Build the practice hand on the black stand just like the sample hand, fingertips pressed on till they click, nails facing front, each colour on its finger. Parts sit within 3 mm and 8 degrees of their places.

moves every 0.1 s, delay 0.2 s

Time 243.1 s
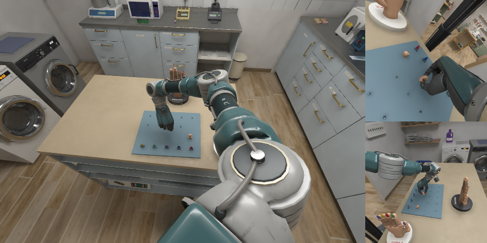C553 R480662362501600498537497407006t515532624i516560625m506544564r490541557l479541552e525579343

R507481524500534500500
R507482524500534500500
R506483524501534500500
R506483522501534500500
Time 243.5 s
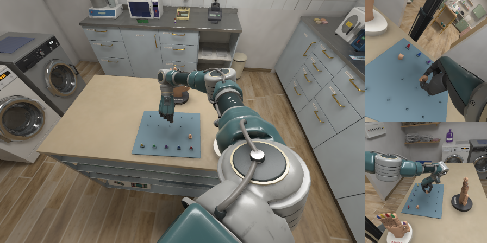C553 R482656372500600497494497400006t515532624i516560625m506545563r490542556l478541551e530578343

R506484521501534500500e517492500
R506485520501534500500e519491500
R505485520501534500500e521492498
R505485520501534501500e523493497
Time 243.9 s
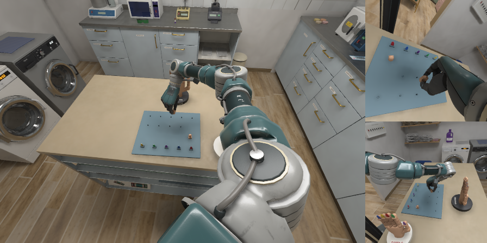C553 R484650382500600498449498414006t515532624i516560625m506545563r490542556l478541551e537575343

R506485519501534501500
R506485519501534500500
R505486518500534500500
R505486518500534500500
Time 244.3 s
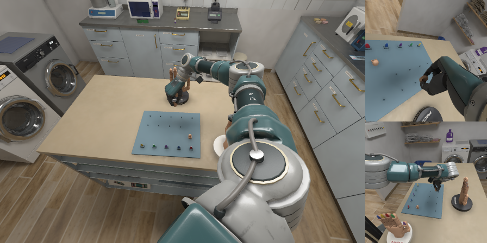C553 R487643392498600499412498453006t515532624i516560625m506545563r490542556l478541551e549570342

R505486518501534500500
R506486518501534500500
R505486518501534500500
R505486519501534500500
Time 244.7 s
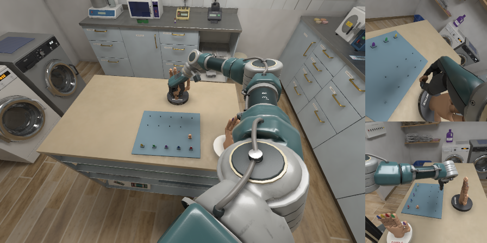C553 R488638400498600499400498498006t515532624i516560625m506545563r490542556l478541551e559567339

R505485519501534500500e511487496
R505485519500534500500
R505485519500534500500
R505486520500534500500
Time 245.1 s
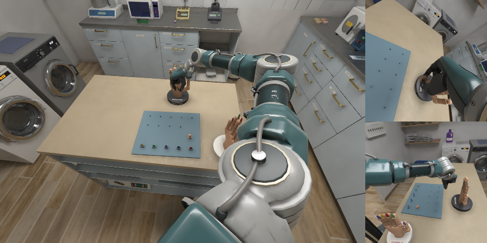C553 R490632409498600501410498544006t515532624i516560625m506545563r490542556l478541551e563562337

R505484521501535500500t505531487r500501499
R505483522501535500500
R506482523501535499500
R507483524500534499500
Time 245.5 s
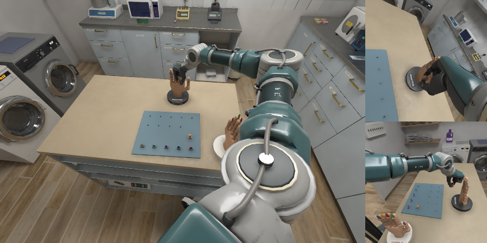C553 R492626418498600502440498580006t516532624i516560625m506545563r490543556l478541551e563559338

R506483525500534499500
R505484523500532499500e474497511
R505486519501528499500e474496511
R505488516501521500500
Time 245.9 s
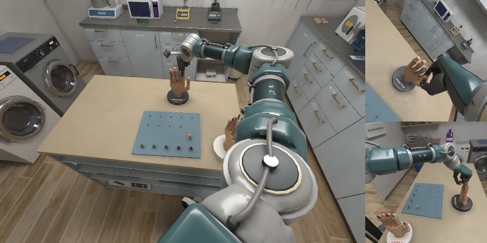C553 R495620427499600502477498597006t516532624i516560625m506545563r490543556l478541551e558559340

R504492512500514500500
R504496509500507499500
R502500507500503499500
R501501504
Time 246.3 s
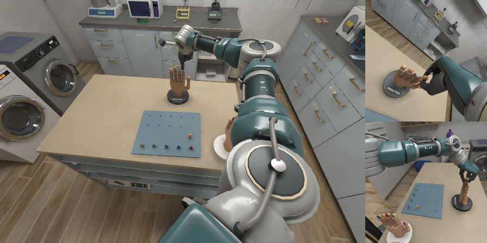C553 R497616435500600502504498600006t516532624i516560625m506545563r490543556l478541551e549557343

R500501501
hold
hold
hold
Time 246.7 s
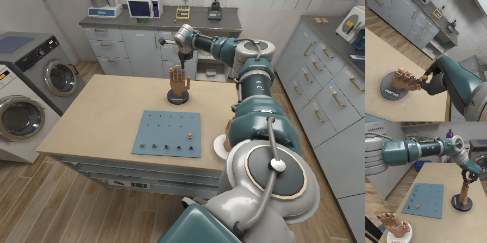C553 R497616437500600502505498600006t516532624i516560625m506545563r490543556l478541551e547557344

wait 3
R501501497502499501500
R502505496504499502500
R503508496
R501509497
R500510498
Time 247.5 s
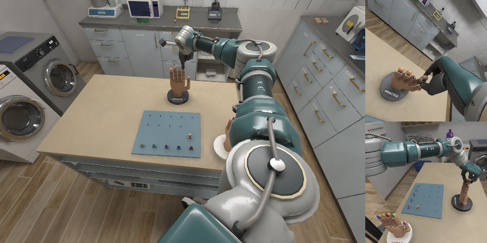C553 R497617436499600504504496600006t516532624i516560625m506545563r490543556l478541551e549558343

R499511498
R500512498
R500514498
R500513498
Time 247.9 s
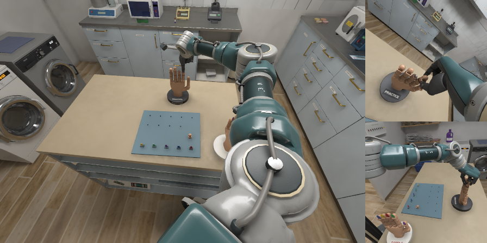C553 R497621437498600506504494600006t516532624i516560625m506545563r490543556l478541551e549559344

hold
R501506498t503530487i506470485
R501502498
R500500498
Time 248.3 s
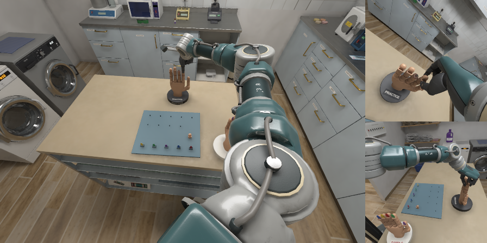C553 R497622438498600506504494600006t516532624i516560625m506545563r490543556l478541551e548560345

R500499498
hold
hold
Rt502516495i503484494
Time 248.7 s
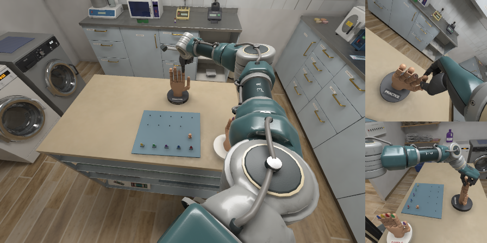C553 R497622437498600505504495600006t516532624i516560625m506545563r490543556l478541551e548559344

R500500498t500499500i500499500
Ri500501500
R500501497t500499500i500501500
Rt500499500i500502500
Rt500498500i499502500
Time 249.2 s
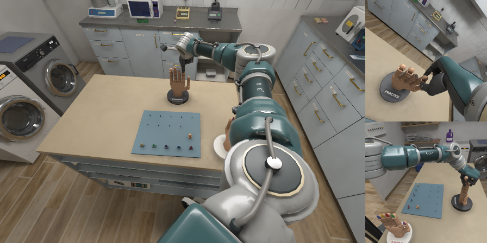C553 R497622436498600505504495600010t516529624i516562625m506545563r490543556l478541551e549559343

Rt500496500i499505500m500498503r500499504l500500502
Rt500497500m500499504l500499503
R500498498m500499507r500498507l501498506
hold
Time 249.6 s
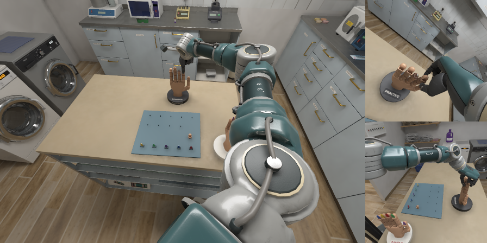C553 R497622436498600505504495600014t515526624i515566625m506544565r490542558l478541552e549559343

Rm500500502r500500503l500500503
R500496498m500500502r500500502l500500502
R500490498m500500502r500500502l500500502
R500482494
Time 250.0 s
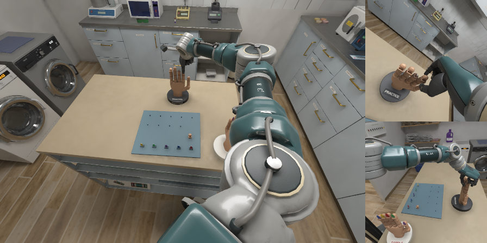C553 R497622436499600505504495600015t515525624i515568626m506544570r490541564l478540558e549559343

R501473488500499500500m500500502r500500501
R503475477m500500502
R504486464500499500500m500500502
R505502452499499500500
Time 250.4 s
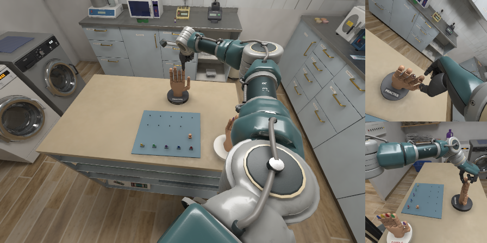C553 R498613432498600505503495600015t515525624i515568626m506543573r490541565l478539559e554557341

R506516444499498500500e535496483
R506527441499497499500
R506533441499496499500
R506536442498496499500
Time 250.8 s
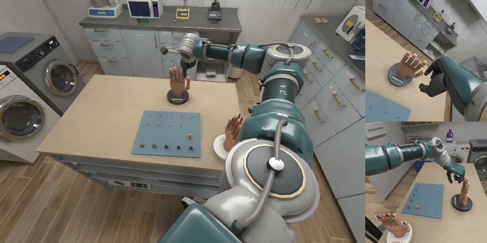C553 R500617415498600506501494600015t515525624i515568626m506543574r490541566l478539559e565556337

R506536443498496500500
R506536443499496500500
R507537443499496500500
R506536443499496500500
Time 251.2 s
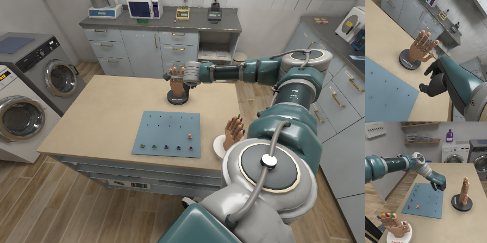C553 R503633390499600504495496600015t515525624i515568626m506543574r490541566l478539559e576556330

R506536444499497499500
R506534447499497499500
R505533452
R504529460499498500500
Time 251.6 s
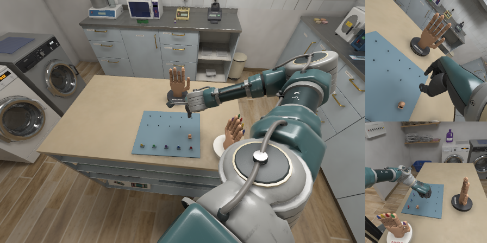C553 R505648368499600503490497599015t515525624i515568626m506543574r490541566l478539559e579557328

R503526470
R502520481
R501515489
R500509495
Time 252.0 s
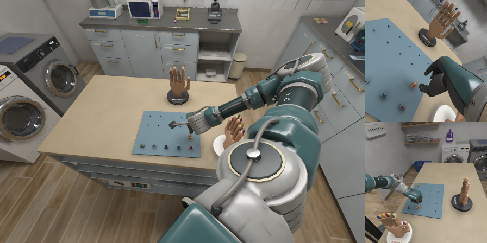C553 R507658356499600502489498599015t515525624i515568626m506543574r490541566l478539559e577559329

hold
hold
hold
hold
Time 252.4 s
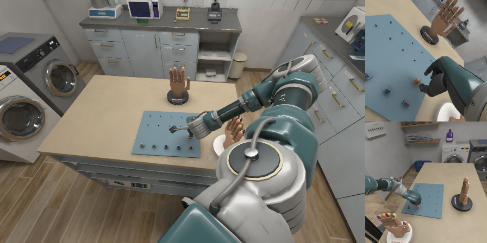C553 R507661355499600502489498599015t515525624i515568626m506543574r490541566l478539559e575561330

hold
R500499500
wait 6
R500505499
R499512499501500499500
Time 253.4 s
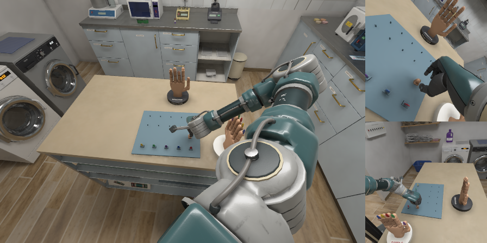C553 R507661355499600502489498599015t515525624i515568626m506543574r490541566l478539559e575561330

R499520498
R499523498
R500519499
R501513499e491504505
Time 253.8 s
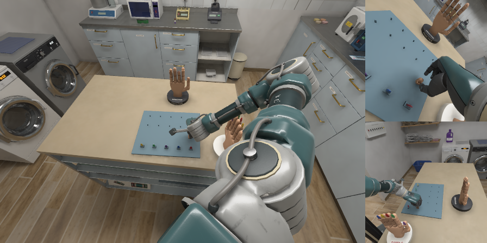C553 R507667355500600503489497599015t515525624i515568626m506543574r490541566l478539559e573563332

Re496499503
R500501499
hold
hold
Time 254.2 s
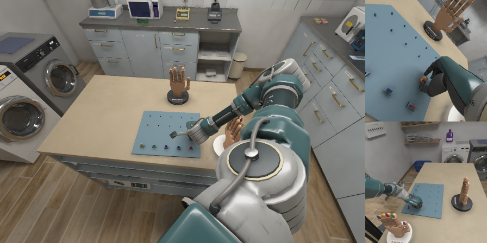C553 R507672355500600503489497599015t515525624i515568626m506543574r490541566l478539559e569566334

hold
Rt499504500i500494500
R500500498
Ri501494500
Rt500503501i501494500
Rt500503501i500496500
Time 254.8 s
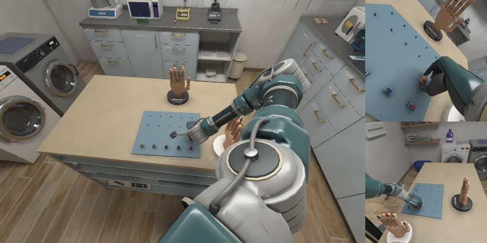C553 R507672355500600503489497599010t515528624i515564626m506543574r490541566l478539559e569566334

Rt501505499i501493498
R500500499t502517494i503482493m500500498r500500498l501500498
Rt503528488i505472487m500500497r500500497
Rt504531486i506471485m500500497r500500497l501500497
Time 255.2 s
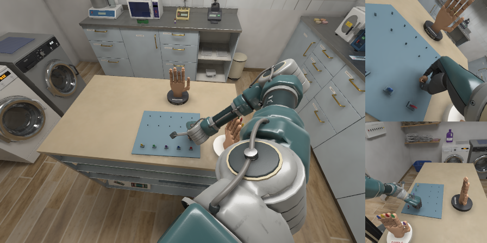C553 R507672355500600503489497599008t515529625i516560626m506543574r490541565l478539559e569566334

Rt504532486i506469484m500500497r500500497
Rt504531487m500500497r500500497l500500498
R499496498i506469485m500500497r500500497l500500498
R499491498m500500497r500501497l500501498
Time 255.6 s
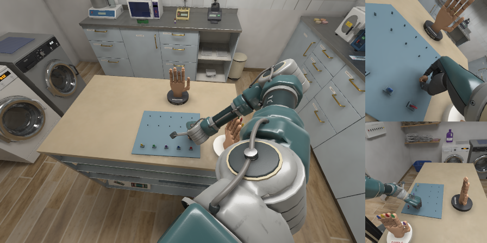C553 R507672355500600503489497599005t514531624i516559625m507544570r490541562l479539556e569566334

R499483503
R499476510m500500497r500501497l500501498
R496469521
R493463533500501500500t505532486m500500497r500501498l500501498
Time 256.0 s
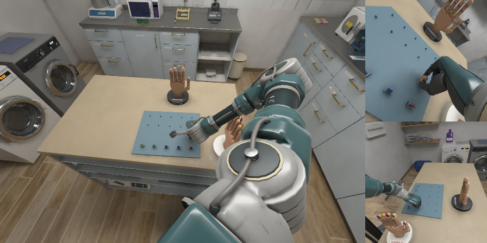C553 R507669355500600503489497599006t514531624i516559626m507544567r490541559l479540554e571565333

R491460544500502501500
R490460548500503501500
R490460550500504500500m500501499r499501499
R490459550500504500500
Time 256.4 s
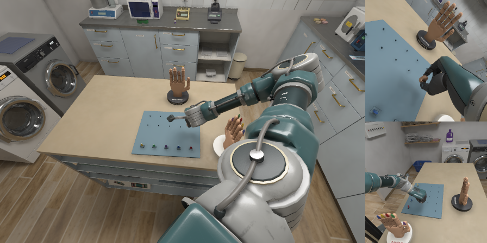C553 R504655368500600503490497599006t514531624i516559626m507544564r490542556l478542551e575560331

R490459550500503500500
R491460549501503500500
R491460549501504500500
R490460550501504500500
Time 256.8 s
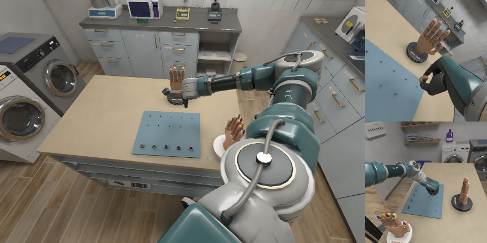C553 R500639389500600502495498600006t514531624i516559626m507545563r490543556l478542551e573558332

R490461551500504500500e473497516
R490463551500504500500e468496517
R490468550501503500500e465495517
R491476548501502500500
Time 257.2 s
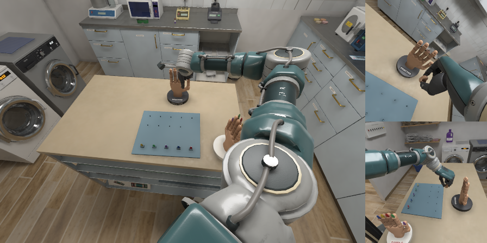C553 R496624410500600502500498600006t514531624i516559626m507545563r489543556l478542551e565558337

R493486542
R494496534501501500500
R496504523
R498507512
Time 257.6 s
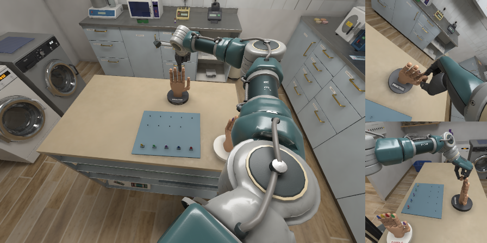C553 R492613431500600502503498600006t514531624i516559626m507545563r489543556l478542551e547556344

R500506504
hold
R500501498
hold
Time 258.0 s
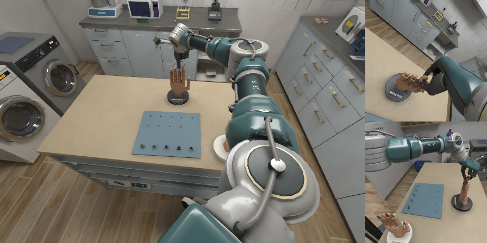C553 R491616436500600502504498600006t514531624i516559626m507545563r489543556l478542551e544557345

hold
hold
Rt506531486
R500499497
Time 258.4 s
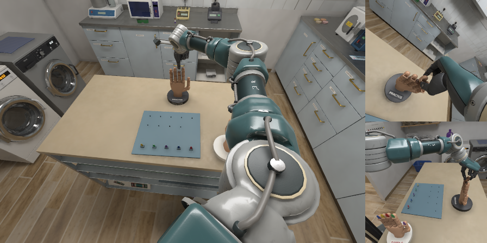C553 R491616437500600502504498600006t514531624i516559626m507545563r489543556l478542551e543558345

R500499496
hold
hold
hold
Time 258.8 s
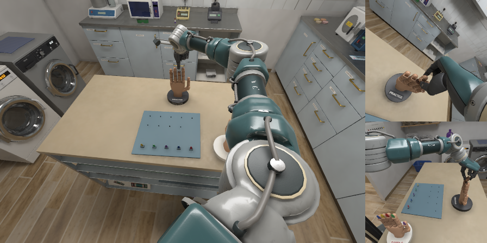C553 R491616436500600503504497600006t516531624i516559626m507545563r489543556l478542551e543558345

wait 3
R501500498501502500500
R502502498503504500500
R502505498
R502507498501502500500
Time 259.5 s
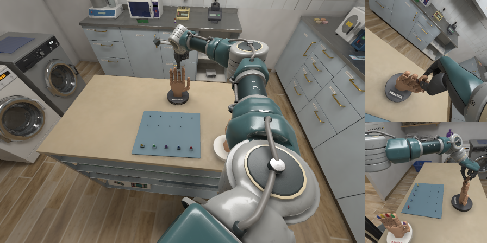C553 R491616436500600503505497600006t516531624i516560626m507545563r489543556l478542551e543558345

R501507498
R500508498
R500509498t504531487i506468484
R500511498
